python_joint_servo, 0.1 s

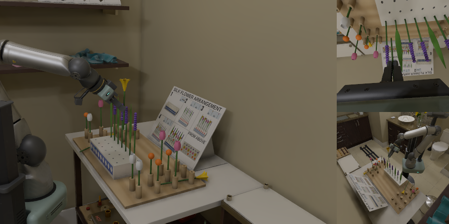R joints 80 -33 6 134 34 43 -46, 212 -288 288, 49 -51 -71, 72 69 0, 3. Torso joints 438. Camera -920 -733 670, 93 21 -31, 24 -97 4
arm.servo_j([1.395, -0.578, 0.098, 2.338, 0.598, 0.746, -0.802])
arm.gripper.move(0.003)
torso.move(0.438)

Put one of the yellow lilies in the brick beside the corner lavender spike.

arm.servo_j([1.400, -0.579, 0.100, 2.325, 0.592, 0.759, -0.794])
arm.gripper.move(0.000)
torso.move(0.414)
